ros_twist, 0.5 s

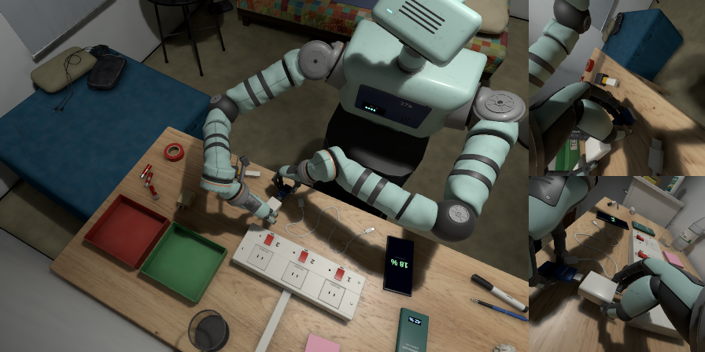R 514 -193 42, -31 8 -95, 28 96 -1, 28, tips 13 18 104, 20 61 106, 5 56 104. L 419 -179 34, 23 -2 -97, 6 100 -1, 19, tips 13 -22 104, 20 -53 105, 6 -54 105. Camera 856 -23 881, -45 -23 -86, -46 89 0

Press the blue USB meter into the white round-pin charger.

right_twist: {linear: {x: 0.000, y: 0.000, z: 0.000}, angular: {x: 0.01, y: 0.01, z: 0.00}}
right_gripper: {position: 0.013}
right_thumb: {thumb_x: -0.003, thumb_y: 0.000, thumb_z: 0.000}
right_index: {index_x: 0.000, index_y: 0.000, index_z: 0.000}
right_middle: {middle_x: 0.000, middle_y: 0.000, middle_z: 0.000}
left_twist: {linear: {x: 0.007, y: 0.000, z: 0.000}, angular: {x: 0.01, y: 0.00, z: 0.01}}
left_gripper: {position: 0.004}
left_thumb: {thumb_x: 0.000, thumb_y: 0.000, thumb_z: 0.000}
left_index: {index_x: 0.000, index_y: 0.000, index_z: 0.000}
left_middle: {middle_x: 0.000, middle_y: 0.000, middle_z: 0.000}
